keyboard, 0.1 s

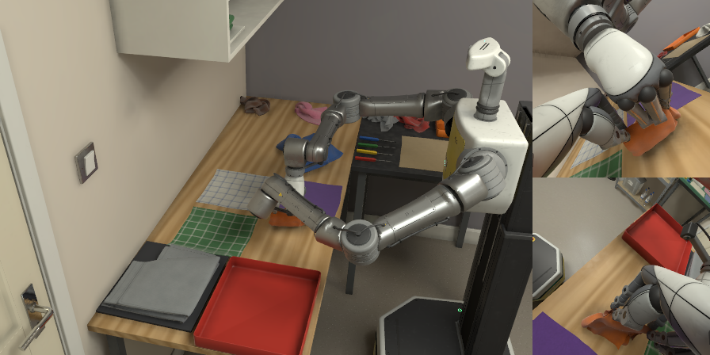R 114 1094 1546, 7 92 39, -14 40 -91, 0, tips 17 40 134, 27 52 135, 4 51 135, -11 51 131. L 32 1094 1557, 7 91 42, -14 42 -90, 0, tips 17 -43 135, 18 -58 136, 6 -55 135, -11 -52 132. Base. Camera 1195, 0 53 85, 100 0 0

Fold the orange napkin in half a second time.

R> a1 f6 s9 L> a2 f5 s10
